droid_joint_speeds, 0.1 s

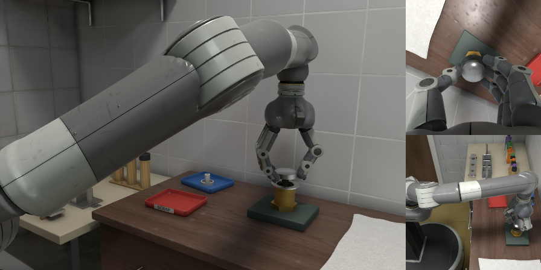R joints 54 56 78 69 -91 112 -146, 676 -189 119, 0 0 -100, -53 85 0, 49, tips 0 -37 176, 30 29 177, 0 35 178, -30 30 177. Torso joints 609. Base. Camera -94 -497 369, 80 57 -20, 58 -81 1

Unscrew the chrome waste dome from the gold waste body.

[-0.03, -0.01, -0.02, -0.01, 0.01, 0.02, -0.54, 0.66, 0.000, -0.018, 0.001, 0.000, 0.026, -0.001, 0.000, 0.020, 0.000, 0.000, 0.020, 0.000, 0.001, 0.000, 0.000, 0.00]
